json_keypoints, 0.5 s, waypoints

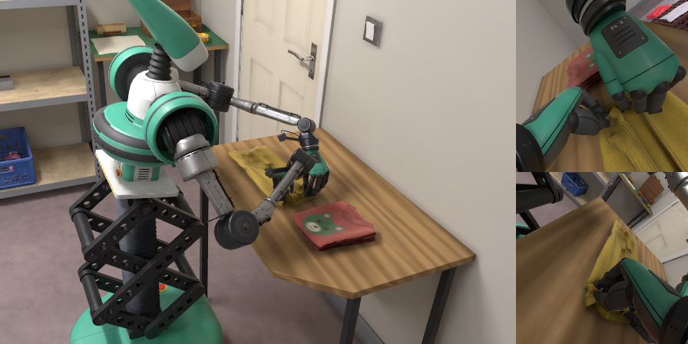R 418 -144 779, 6 0 -100, 0 100 0, 0, tips 14 36 125, 22 51 126, 1 51 125, -13 48 122, -27 49 109. L 520 -147 779, -10 1 -100, 0 100 1, 1, tips 16 -38 126, 21 -53 126, 6 -53 126, -13 -47 122, -28 -49 109. Base. Camera -372 -1498 1799, 40 76 -51, 90 -43 5
{"right": {"points": [411.7, -144.0, 898.3, 418.4, -153.8, 778.5, 418.3, -133.5, 778.6], "thumb": [14.1, 35.6, 124.8], "index": [21.7, 50.7, 125.8], "middle": [1.3, 51.1, 125.5], "ring": [-12.6, 48.0, 122.0], "little": [-27.2, 49.1, 109.2]}, "left": {"points": [531.6, -147.6, 898.8, 520.1, -136.5, 779.4, 520.1, -157.1, 779.3], "thumb": [16.2, -37.5, 125.7], "index": [21.2, -52.9, 126.4], "middle": [6.1, -53.3, 126.0], "ring": [-12.6, -47.2, 122.1], "little": [-28.0, -48.9, 108.7]}, "base": [0.0, 0.0, 0.000]}

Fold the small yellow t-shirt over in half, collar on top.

{"right": {"points": [411.8, -128.5, 924.4, 418.4, -139.2, 804.7, 418.3, -119.2, 804.5], "thumb": [21.6, 81.8, 98.0], "index": [17.8, 25.1, 111.5], "middle": [5.3, 37.9, 118.3], "ring": [-12.3, 46.4, 121.4], "little": [-27.1, 49.3, 109.2]}, "left": {"points": [532.5, -130.4, 922.9, 520.5, -120.7, 803.4, 520.4, -140.7, 803.5], "thumb": [21.7, -85.2, 97.1], "index": [18.6, -25.7, 112.4], "middle": [5.1, -39.1, 118.5], "ring": [-12.5, -47.6, 121.9], "little": [-27.9, -49.3, 108.7]}}
